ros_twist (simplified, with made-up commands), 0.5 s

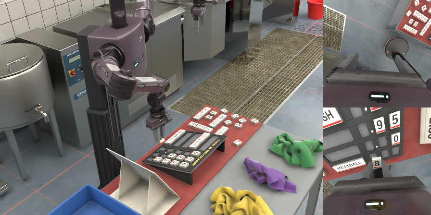R 299 -202 101, 2 -5 -100, -49 -87 3, 25. L 311 460 403, 0 0 -100, 0 -100 0, 110. Base. Camera 852 -1497 1145, -32 78 -53, 94 35 -6

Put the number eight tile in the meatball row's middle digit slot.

right_twist: {linear: {x: -0.032, y: -0.063, z: -0.063}, angular: {x: -0.07, y: 0.02, z: 0.30}}
right_gripper: {position: 0.016}
left_twist: {linear: {x: 0.000, y: -0.001, z: 0.000}, angular: {x: 0.00, y: 0.00, z: 0.00}}
left_gripper: {position: 0.110}
cmd_vel: {linear: {x: 0.000, y: 0.000}, angular: {z: 0.000}}
